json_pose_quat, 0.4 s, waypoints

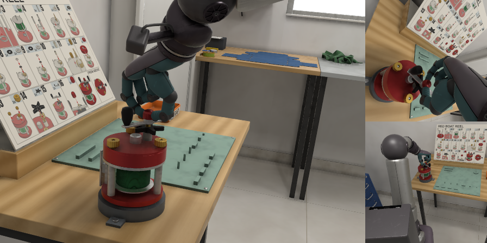R 572 -93 137, -16 -17 -97, 71 -70 0, 5, tips 15 34 106, 19 61 108, 7 45 62, -10 42 56, -22 42 51. Base. Camera 588 554 339, -10 -95 -29, -99 8 8
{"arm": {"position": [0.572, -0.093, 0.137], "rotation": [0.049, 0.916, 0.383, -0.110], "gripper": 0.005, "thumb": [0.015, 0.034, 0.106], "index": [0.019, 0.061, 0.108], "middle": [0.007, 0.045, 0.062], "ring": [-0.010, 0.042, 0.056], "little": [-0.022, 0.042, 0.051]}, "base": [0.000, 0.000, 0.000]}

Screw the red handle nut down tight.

{"arm": {"position": [0.572, -0.092, 0.137], "rotation": [0.038, 0.947, 0.298, -0.115], "gripper": 0.000, "thumb": [0.021, 0.055, 0.091], "index": [0.023, 0.038, 0.093], "middle": [0.007, 0.045, 0.063], "ring": [-0.011, 0.042, 0.057], "little": [-0.021, 0.041, 0.052]}}
